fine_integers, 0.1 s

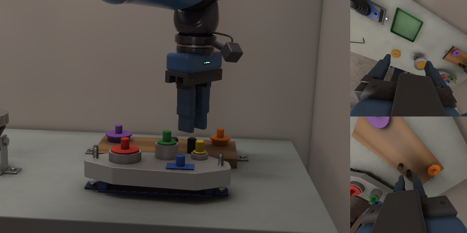R 424 -516 71, 0 0 -100, 63 -78 0, 25. L 531 -68 273, 0 0 -100, 0 -100 0, 94. Camera -465 -317 293, 96 -18 -23, -18 -98 3
42372,-51580,7140,-29608,-10503,-22,2458,53058,-6778,27279,-31415,0,2,9400

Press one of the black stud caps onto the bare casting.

42397,-51591,6052,-29614,-10449,-6,2458,53083,-6797,27266,-31415,0,2,9400
